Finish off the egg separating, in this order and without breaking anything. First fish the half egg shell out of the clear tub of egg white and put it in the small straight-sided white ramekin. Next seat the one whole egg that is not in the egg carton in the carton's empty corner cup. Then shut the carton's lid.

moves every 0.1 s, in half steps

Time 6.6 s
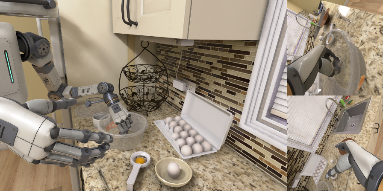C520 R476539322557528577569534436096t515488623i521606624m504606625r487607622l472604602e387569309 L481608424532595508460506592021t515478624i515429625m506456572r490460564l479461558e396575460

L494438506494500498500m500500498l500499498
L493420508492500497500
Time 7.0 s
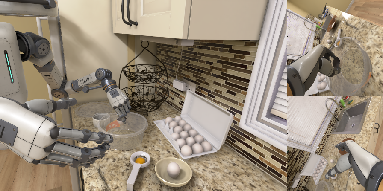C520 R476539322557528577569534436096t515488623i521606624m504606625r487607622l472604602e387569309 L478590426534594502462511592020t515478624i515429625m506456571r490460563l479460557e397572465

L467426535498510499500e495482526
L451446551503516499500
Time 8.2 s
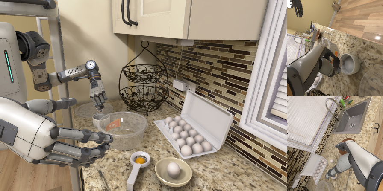C520 R475539322557528577569534436096t515488623i521606624m504606625r487607622l472604602e387569309 L448594458533595502493501600020t515478624i515429625m506456571r490460563l479460557e372565469

hold
hold
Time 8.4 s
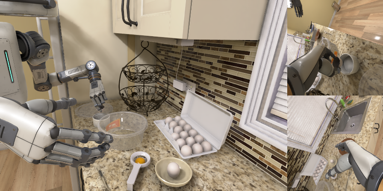C520 R476539322557528577569534436096t515488623i521606624m504606625r487607622l472604602e386569309 L448594458532595502493500600020t515478624i515429625m506456571r490460563l479460557e372565469

L500504500
L500522500
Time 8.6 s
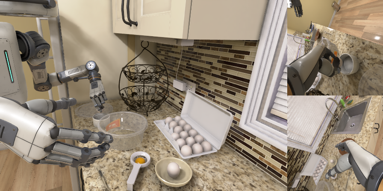C520 R475539322557528577569534436096t515488623i521606624m504606625r487607622l472604602e386569309 L448595458532595502493500600020t515478624i515429625m506456571r490460563l479460557e372565469

L498540499501500503500
L499548497
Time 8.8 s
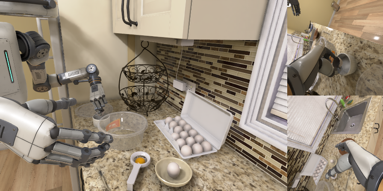C520 R475539322557528577569534436096t515488623i521606624m504606625r487607622l472604602e386569309 L447600458531595503493500600020t515478624i515429625m506456571r490460563l479460557e372565468

L500548500
L500542500
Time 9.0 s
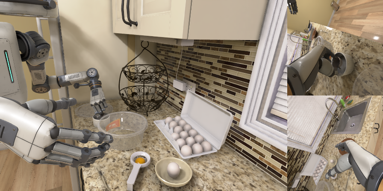C520 R476539322557528577569534436096t515488623i521606624m504606625r487607622l472604602e387569309 L447605458531595503493500600020t515478624i515429625m506456571r490460563l479460557e371566466

L500534500
L498518499499500502500
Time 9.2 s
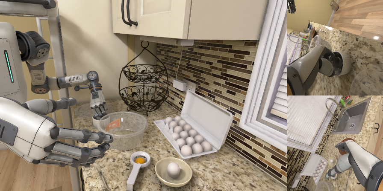C520 R475539322557528577569534436096t515488623i521606624m504606625r487607622l472604602e387569309 L447608458531595502493500600020t515478624i515430625m506456571r490460563l479460557e371567465

L498506499
hold
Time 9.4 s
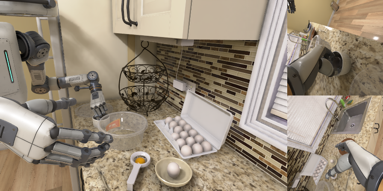C520 R475539322557528577569534436096t515488623i521606624m504606625r487607622l472604602e387569309 L447608458531595502493500600020t515478624i515430625m506456571r490460563l479460557e371567465

L500502500
hold
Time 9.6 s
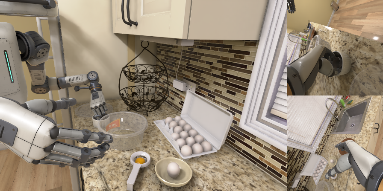C520 R475539322557528577569534436096t515488623i521606624m504606625r487607622l472604602e386569309 L447608458531595502493500600020t514478624i515430625m506456571r490460563l479460557e371567465

hold
hold
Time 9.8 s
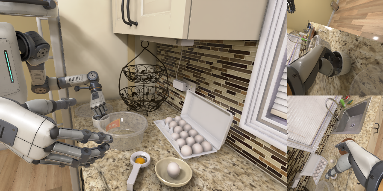C520 R475539322557528577569534436096t515488623i521606624m504606625r487607622l472604602e386569309 L447608458531595502493500600020t514478624i515430625m506456571r490460563l479460557e371567465

hold
L499500502i500502500
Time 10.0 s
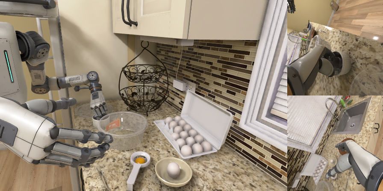C520 R475539322557528577569534436096t515488623i521606624m504606625r487607622l472604602e386569309 L447608458531595502493500600020t514478624i515430625m506456571r490460563l479460557e371567465

L499498502t500499500i500501500
L500496500t500501500i500499500
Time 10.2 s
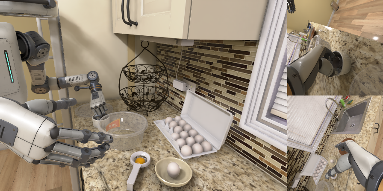C520 R476539322557528577569534436096t515488623i521606624m504606625r487607622l472604602e386569309 L447608458530595502493500600021t515478624i515429625m506456571r490460563l479460557e371567465

L500490500t500504500i500497500
L500472500t500505500i500495500
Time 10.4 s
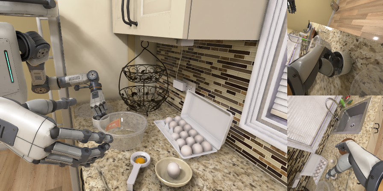C520 R476539322557528577569534436096t515488623i521606624m504606625r487607622l472604602e387569309 L447607458530595502493500600023t514480624i515427625m506456571r490460563l479460557e371567466

L503450499501500498500t500511500i500488500m500500502r500500501l500500501
L506430496i500490500r500500502
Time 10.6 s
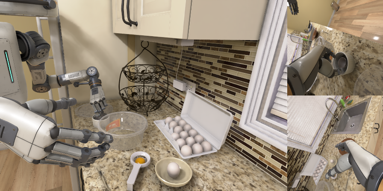C520 R476539322557528577569534436096t515488623i521606624m504606625r487607622l472604602e387569309 L447600458531595503493500600032t514486625i515421625m506456572r490460563l478460557e371566467

L510416491499500497500m500500503l500500502
L517410480499500497500t501502500r500500502
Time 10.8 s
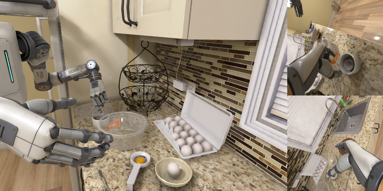C520 R475539322557528577569534436096t515488623i521606624m504606625r487607622l472604602e387569309 L449591457532595502493500600038t514490624i515417625m506456573r490460565l478460558e373564470

L529412470
L546432452499502504500l501501501
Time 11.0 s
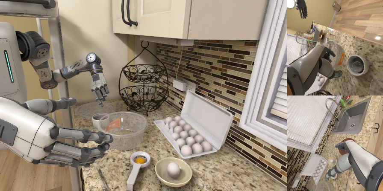C520 R475539322557528577569534436096t515488623i521606624m504606625r487607622l472604602e387569309 L452581453532595502493500600039t515490624i515417625m506456574r490460566l478460559e378563473

L560454436497502509500
L567470428496502511500
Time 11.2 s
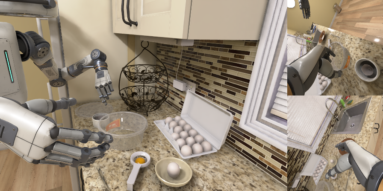C520 R476539322557528577569534436096t515488623i521606624m504606625r487607622l472604602e387569309 L459577445528596501494501600039t515490624i515417625m506456574r490460566l479461560e388561477

L569476426497500509500
L569480422497500509500
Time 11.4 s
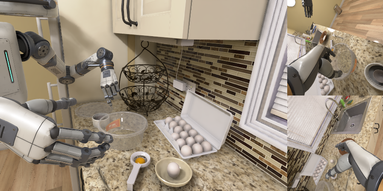C520 R476539322557528577569534436096t515488623i521606624m504606625r487607622l472604602e386569309 L466575437524597501494501600039t515490624i515417625m506456574r490460566l479461560e399558481

L567484421497500508500
L567488419496496505500e596466497
